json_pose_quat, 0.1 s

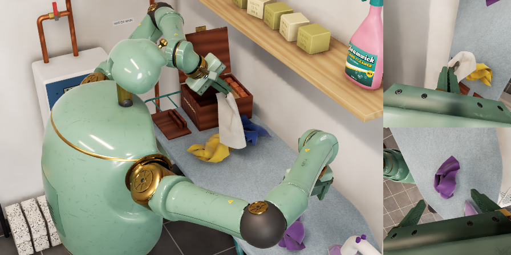R 452 -319 1029, 1 20 -98, 100 -9 -1, 110. L 424 56 1167, 71 -3 -71, -71 3 -71, 2. Base. Camera -233 -1173 2016, 33 75 -58, 91 -41 -1
{"right": {"position": [0.452, -0.319, 1.029], "rotation": [0.070, -0.736, -0.670, -0.072], "gripper": 0.110}, "left": {"position": [0.424, 0.056, 1.167], "rotation": [0.265, -0.641, 0.665, -0.276], "gripper": 0.002}, "base": [0.000, 0.000, 0.000]}

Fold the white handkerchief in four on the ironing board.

{"left": {"gripper": 0.003}}
